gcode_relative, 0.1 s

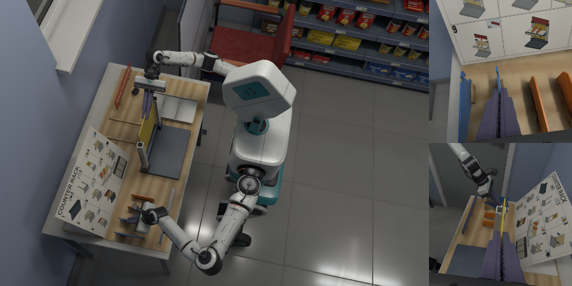R 537 1 355, -1 79 -62, 100 2 0, 3. L 522 391 65, 57 1 -82, 1 -100 0, 2. Base. Camera 175 748 1792, 3 -43 -90, -98 -20 7

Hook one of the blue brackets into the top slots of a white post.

T1 G91 G1 X0.1 Y-0.3 Z-18.3 A0.0 B0.0 C0.0 S0.2
T2 G91 G1 X0.0 Y0.0 Z0.0 A0.0 B0.0 C0.0 S0.0
